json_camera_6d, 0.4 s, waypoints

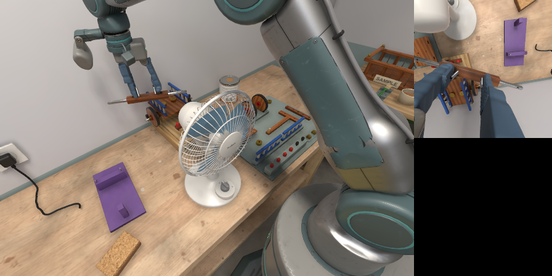R -218 -144 634, 5 71 70, -98 18 -11, 57. Base. Camera 658, -4 -71 -70
{"arm": {"position": [-0.218, -0.144, 0.634], "rotation": [0.200, 0.682, -0.703, -0.978, 0.177, -0.107], "gripper": 0.057}, "base": [0.000, 0.000, 0.000]}

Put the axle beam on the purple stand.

{"arm": {"position": [-0.321, -0.028, 0.637], "rotation": [0.429, 0.621, -0.656, -0.902, 0.328, -0.279], "gripper": 0.050}, "base": [0.000, 0.000, 0.001]}
